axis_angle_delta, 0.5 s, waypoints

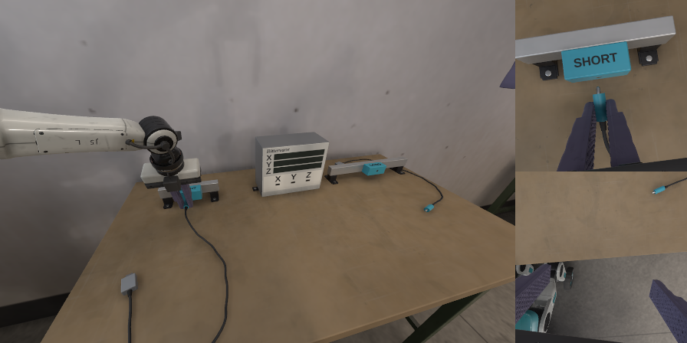R 428 -410 415, 0 0 -100, 0 -100 0, 128. L 595 221 60, 30 7 -95, 23 -97 0, 14. Base. Head 0 31. Camera 160 0 434, 86 0 -51, 0 -100 0

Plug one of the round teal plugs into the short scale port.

right position: 0.0 0.0 0.0
left position: 1.2 -0.1 0.0; gripper: 0.0
